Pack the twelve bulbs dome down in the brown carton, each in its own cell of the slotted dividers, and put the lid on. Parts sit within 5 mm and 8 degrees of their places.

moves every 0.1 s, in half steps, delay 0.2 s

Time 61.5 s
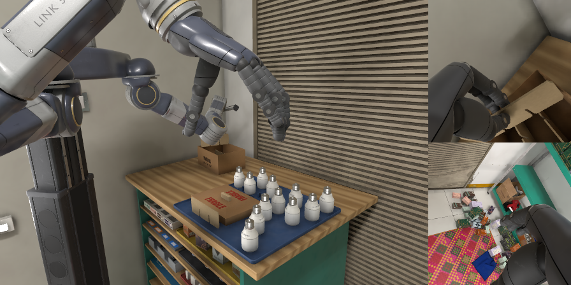C515 R504519340500600500598500478096t515488623i521606624m504606625r487607622l472604602e423516320 L498590626496600509531509405000t514461624i523448625m505448625r490457556l478458551e494559521

L497526500500474500500
L497528500500480500500
L497534500500488500500
L499542499
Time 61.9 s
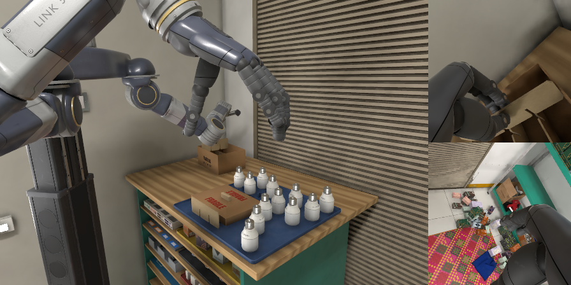C515 R504519340500600500598500478096t515488623i521606624m504606625r487607622l472604602e423516320 L498596626494600508547509412000t514461624i523448625m505448625r490457556l478458551e493559524

L499538499
L497532500
L497528500
L497528500
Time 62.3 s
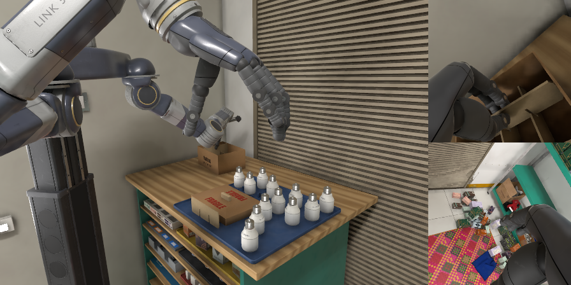C515 R504519340500600500598500478096t515488623i521606624m504606625r487607622l472604602e423516320 L498605626494600507550509414000t514461624i523448625m505448625r490457556l478458551e491562524

L499530499
L499528499
L499518499
hold
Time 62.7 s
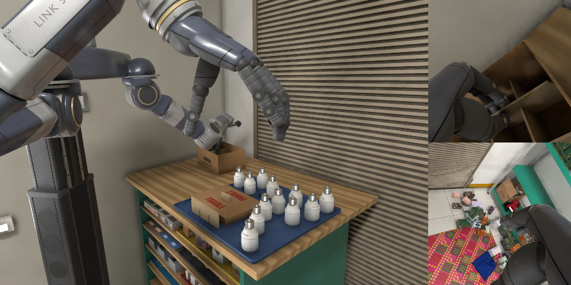C515 R504519340500600500598500478096t515488623i521606624m504606625r487607622l472604602e423516320 L498611626494600507550509414000t514461624i523448625m505448625r490457556l478458551e489564524

hold
Lt501488496i499506498m500507497
Lt500496499i500502500m500502499
Lt500501500i500499500m500499500
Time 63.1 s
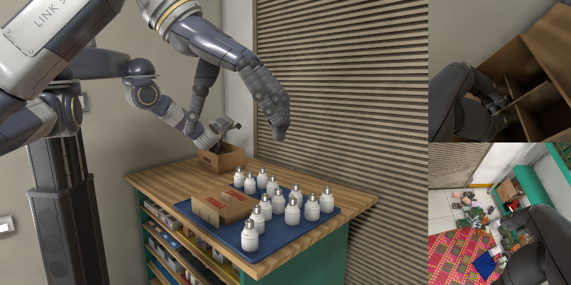C515 R504519340500600500598500478096t515488623i521606624m504606625r487607622l472604602e423516320 L498613626494600508550510414000t514462624i524447626m506447626r490457556l478458551e489564524

Lt500502500i500498500m500498500
Lt500503500i500496500m500497500
Lt500504500i500496500m500496500
Lt500504500i500494500m500494500r500501502l501502502
Lt501502500r500502506l500501503
Lt501501500r500501504l501502505
